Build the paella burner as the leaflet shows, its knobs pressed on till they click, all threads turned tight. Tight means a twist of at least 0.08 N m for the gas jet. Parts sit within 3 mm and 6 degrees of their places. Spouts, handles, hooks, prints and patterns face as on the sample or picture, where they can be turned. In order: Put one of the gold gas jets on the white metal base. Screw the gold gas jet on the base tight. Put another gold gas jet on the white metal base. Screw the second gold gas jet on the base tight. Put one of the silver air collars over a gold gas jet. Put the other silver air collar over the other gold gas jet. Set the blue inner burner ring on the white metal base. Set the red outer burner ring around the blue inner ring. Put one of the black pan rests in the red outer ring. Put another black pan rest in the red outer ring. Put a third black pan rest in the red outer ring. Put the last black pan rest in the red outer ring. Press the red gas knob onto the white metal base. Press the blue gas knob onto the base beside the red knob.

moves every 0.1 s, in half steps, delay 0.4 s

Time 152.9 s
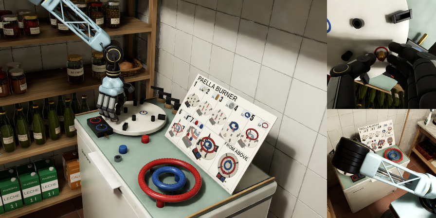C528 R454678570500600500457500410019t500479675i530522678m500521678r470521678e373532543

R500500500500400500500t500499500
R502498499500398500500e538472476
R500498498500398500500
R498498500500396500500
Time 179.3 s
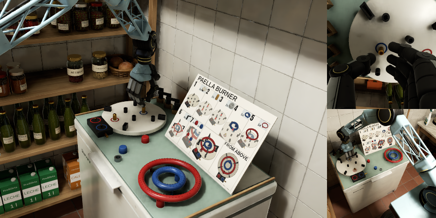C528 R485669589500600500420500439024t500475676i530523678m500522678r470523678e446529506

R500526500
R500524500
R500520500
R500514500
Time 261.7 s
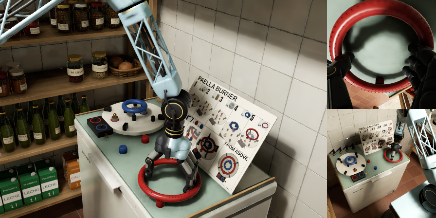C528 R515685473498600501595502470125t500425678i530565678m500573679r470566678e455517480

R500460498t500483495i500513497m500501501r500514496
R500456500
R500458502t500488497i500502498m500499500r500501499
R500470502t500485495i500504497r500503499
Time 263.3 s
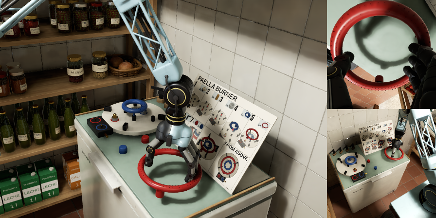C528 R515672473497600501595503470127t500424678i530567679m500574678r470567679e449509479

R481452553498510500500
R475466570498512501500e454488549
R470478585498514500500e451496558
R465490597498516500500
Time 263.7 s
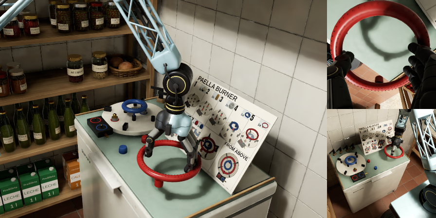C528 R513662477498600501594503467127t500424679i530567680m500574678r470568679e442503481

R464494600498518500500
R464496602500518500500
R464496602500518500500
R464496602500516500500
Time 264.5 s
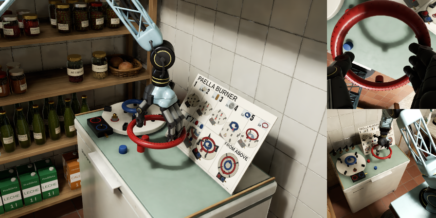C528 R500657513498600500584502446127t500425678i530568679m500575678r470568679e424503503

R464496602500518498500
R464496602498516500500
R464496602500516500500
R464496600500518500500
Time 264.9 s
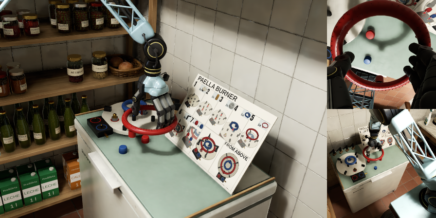C528 R493658533498600499577500436127t500425678i530568679m500575678r470568679e414507514

R464496602500518498500
R465500599500516498500
R466504595500516498500
R471510581500514500500
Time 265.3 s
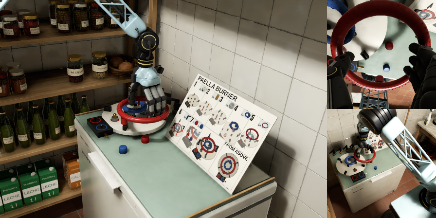C528 R486658554498600498568500427127t500425678i530568679m500575678r470568679e405513523

R475516572500512500500
R481522553500508498500e483540531
R487524538500506498500
R493520521
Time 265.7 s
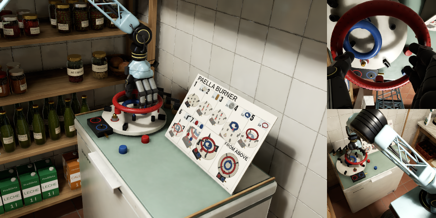C528 R479659573499600497559498419127t500425678i530568679m500575678r470568679e398520531

R498516510502502500500
R500510500
hold
hold
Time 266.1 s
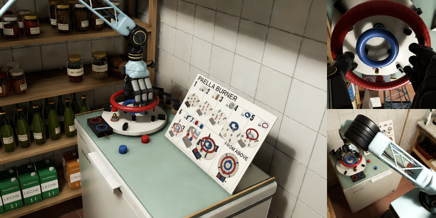C528 R476664582500600497555497416127t500425678i530568679m500575678r470568679e395527537

hold
hold
R500496500
R500498502
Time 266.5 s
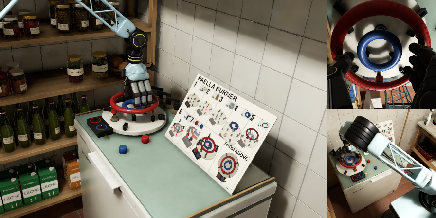C528 R476666582500600498554498416127t500425678i530568679m500575678r470568679e396528537

hold
R500500502
R500498502
R500498502
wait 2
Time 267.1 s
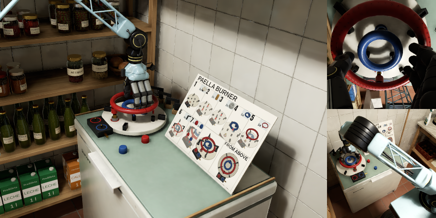C528 R476667582500600498554498416127t500425678i530568679m500575678r470568679e396528537

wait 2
R500496500
R500498500500498500500
hold
R500502498
R500504498
R498510500
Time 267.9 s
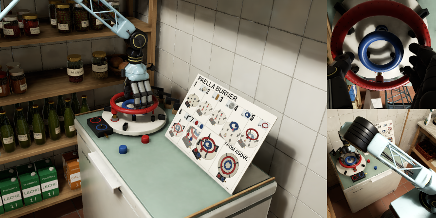C528 R476667583500600498554498416127t500425678i530568679m500575678r470568679e396529537

R500510500
R500510500
R500510498
R498508500
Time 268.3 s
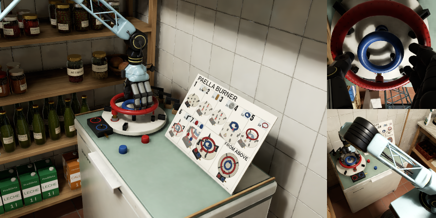C528 R476669583500600497555498416127t500425678i530568679m500575678r470568679e396530538

R498506500
hold
R500498498
R500498498498500500500
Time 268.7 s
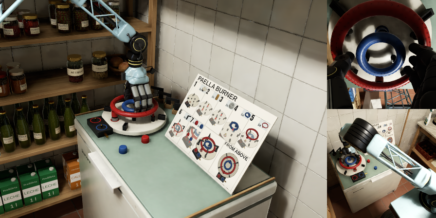C528 R476672583500600497555498416127t500425678i530568679m500575678r470568679e397531538

hold
hold
R500498500t500501495i500494499m500492500r500493499
Rt500495493i500492499m500488501
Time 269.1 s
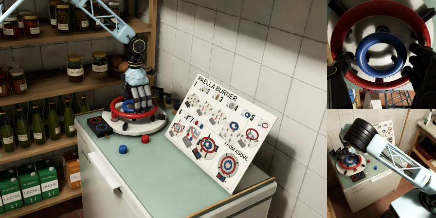C528 R476672583500600498555498416127t500425678i530568678m500575678r470568679e397531538

Rt500493492i500492499m500491501r500492499
R498502500t500497494i500498500m500500501r500498500
Rt500500499i500503501m500505500r500502501
Rt500503504m500506500
Rt500509508m500503499r500502500
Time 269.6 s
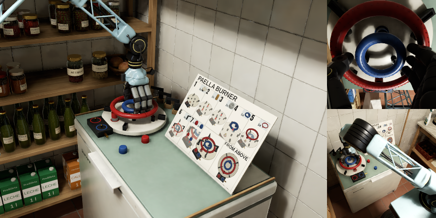C528 R476672582500600497555498416120t500423673i530561677m500566678r470562677e397532538

Rt500512507i500501500r500501500
Rt500506505m500499500
Rt500498500
Rt500491497
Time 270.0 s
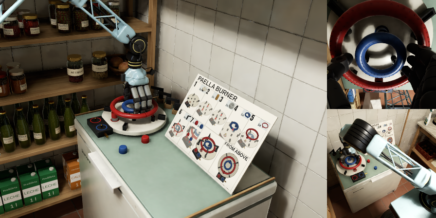C528 R475672583500600497555498416123t500425675i530564678m500571678r470564678e397532538

Rt500484495
Rt500494497
R500496500t500500499
R500488502t500501500
R500478500
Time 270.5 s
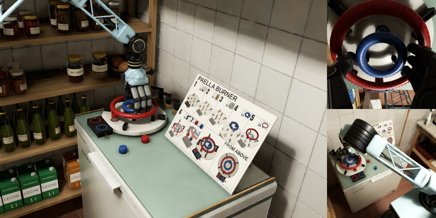C528 R475672583500600497555498416122t500425677i530564678m500571678r470564678e397532539

R500470500t500500501
R500468500t500502501
R500474500
R500484498
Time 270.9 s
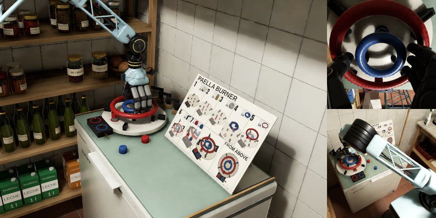C528 R476671583500600497555498416123t500424675i530564678m500570678r470564678e397531538

Rt500501500
R500498500
hold
hold
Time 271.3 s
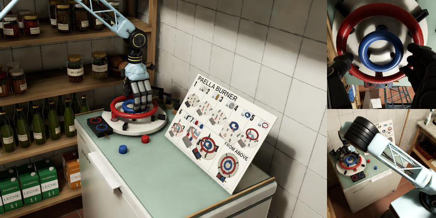C528 R476666583500600497555498416122t500425676i530564678m500570678r470564678e396528537

R503492497500506500500t500504500i500499500m500499500r500498500
R503484495500512500500t500508500i500495500m500495500r500495500
R504472493500520500500t500511500i500492500m500492500r500492500
R504466491500526500500t500512500i500489500m500490500r500490500
R506468491500524498500t500510500i500489500m500489500r500489500
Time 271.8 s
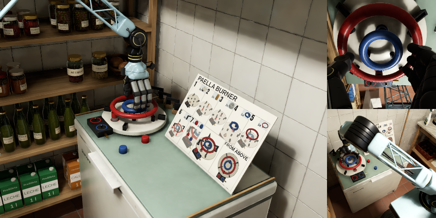C528 R475665583500600497555498416121t500426676i530564678m500570678r470564678e395528537

R506478493500518500500t500508500i500489500m500489500r500489500
R501490496500510500500t500507500i500489500m500489500r500488500
Rt500507500i500488500m500489500r500488500
Rt500508500i500488500m500488500r500488500
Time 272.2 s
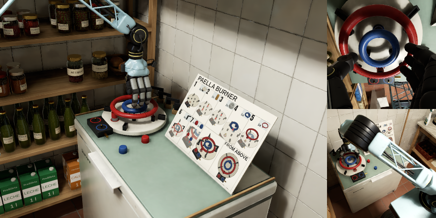C528 R476660581500600497542498409101t500437676i530555678m500561678r470555678e394525536

Rt500509500i500488500m500488500r500489500
Rt500510500i500489500m500488500r500489500
Rt500511500i500489500m500489500r500489500
Rt500512500i500489500m500489500r500488500
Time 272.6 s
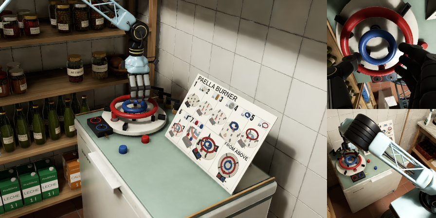C528 R477658581500600497536498407079t500445676i530541678m500548678r470541678e393524535

Rt500512500i500495500m500488500r500495500 B507500500
Rt500512500i500494500m500488500r500495500 B521500500
Rt500512500m500495500r500496500 B538500500
Rt500512500m500495500 B549500500
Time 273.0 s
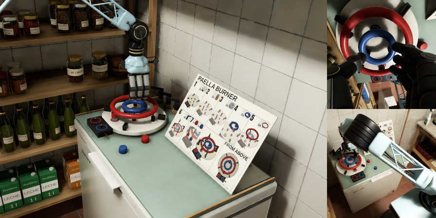C528 R477658581500600497536498407054t500456676i530527678m500534678r470527678e393524535

R504502501t500505498i500497499m500497499r500497499 B551500500
Rt500502500i500499500m500499500r500499500 B543500500
Rt500503500m500499500 B529500500
Rt500506498i500498499m500497499r500498499
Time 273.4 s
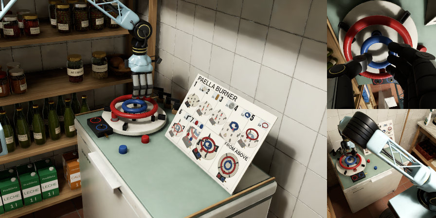C528 R485658586500600498536498407029t500470676i530521678m500522678r470521678e403524542

Rt500501500i500501500m500499500r500501500
Rt500501500i500501500r500501500
Rt500507498i500496499m500497499r500496499
Rt500500501i500500501m500500501r500500501
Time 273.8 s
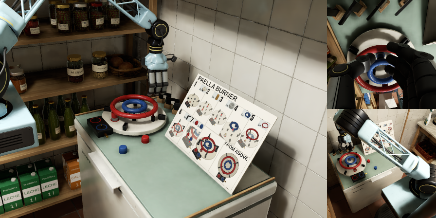C528 R498658595500600497536497407022t500475676i530519678m500520678r470519678e414524549

Rt500500501i500501500m500501500r500501500
Rt500498501
Ri500501500r500501500
hold
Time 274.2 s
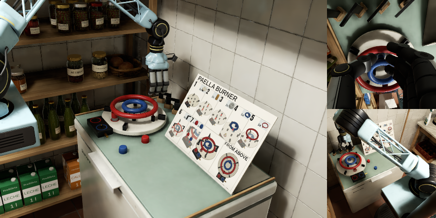C528 R498658594500600497536498407015t500480675i530518677m500518677r470518677e414524549

hold
R513502497500508500500
R528504494500516500500
R556506490498532500500
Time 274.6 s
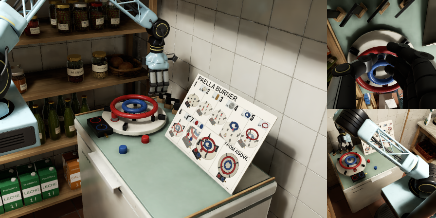C528 R498658594500600497536498407018t500478676i530519678m500520678r470519678e414524549

R579506488498546500500
R602512485496560499500
R613516483496566499500
R606520484496564499500
